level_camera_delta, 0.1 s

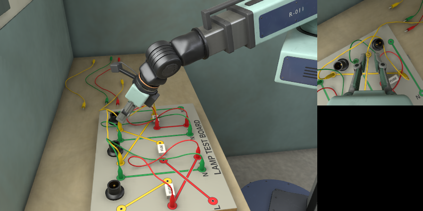R -109 473 702, -51 84 19, 35 0 94, 23. Base. Camera 528, -1 53 85, 100 2 0

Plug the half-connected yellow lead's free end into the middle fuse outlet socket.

R499471536496470478501 B500500500
